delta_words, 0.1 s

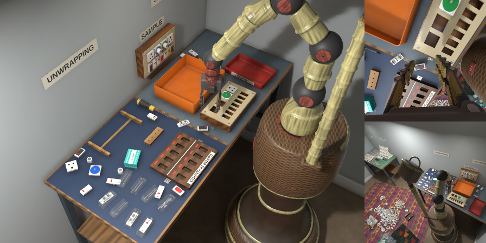R 128 1346 1293, 0 100 1, 99 0 -11, 56. Base. Camera 1474, 0 75 66, 100 0 0

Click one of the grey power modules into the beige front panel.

R left 27 down 25 near 42 tipnear 1 ccw 7 B500500500
